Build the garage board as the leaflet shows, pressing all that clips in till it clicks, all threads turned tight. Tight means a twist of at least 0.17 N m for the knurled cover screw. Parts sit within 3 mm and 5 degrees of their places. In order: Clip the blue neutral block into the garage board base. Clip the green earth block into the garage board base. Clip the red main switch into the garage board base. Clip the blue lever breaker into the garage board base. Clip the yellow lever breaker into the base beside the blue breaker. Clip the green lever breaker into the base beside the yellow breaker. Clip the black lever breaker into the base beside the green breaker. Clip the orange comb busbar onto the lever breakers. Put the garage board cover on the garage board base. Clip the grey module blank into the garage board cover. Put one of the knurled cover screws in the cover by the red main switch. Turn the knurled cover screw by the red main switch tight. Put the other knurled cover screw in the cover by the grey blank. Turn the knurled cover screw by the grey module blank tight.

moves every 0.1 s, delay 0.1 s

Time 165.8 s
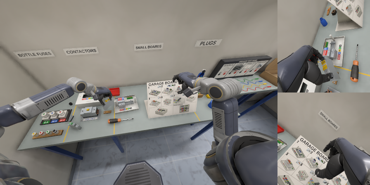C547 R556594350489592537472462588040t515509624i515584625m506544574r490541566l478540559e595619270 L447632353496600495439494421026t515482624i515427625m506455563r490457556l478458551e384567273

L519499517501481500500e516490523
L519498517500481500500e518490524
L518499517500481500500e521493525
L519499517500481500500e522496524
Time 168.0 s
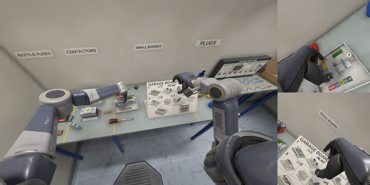C547 R556594349489592537472461588040t515509624i515584625m506544574r490541566l478540559e595619269 L472656378501600494523494403026t515482624i515427625m506455563r490457556l478458551e423575304

L498498498
hold
hold
hold
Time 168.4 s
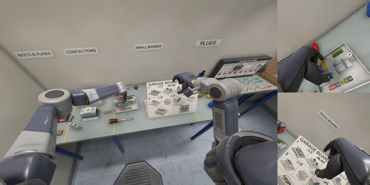C547 R556594349489592537472462588040t515509624i515584625m506544574r490541566l478540559e595619269 L472655378501600494523494403026t515482624i515427625m506455563r490457556l478458551e423575304

L499502500
L499506500500501500500
L499508500
L499507499
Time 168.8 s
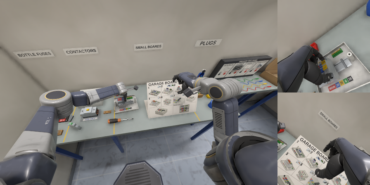C547 R556594349489592537472461588040t515509624i515584625m506544574r490541566l478540559e595619269 L472657378501600494522494403026t515482624i515427625m506455563r490457556l478458551e423576304

L499506499
L499505499
L499504499
L499503498
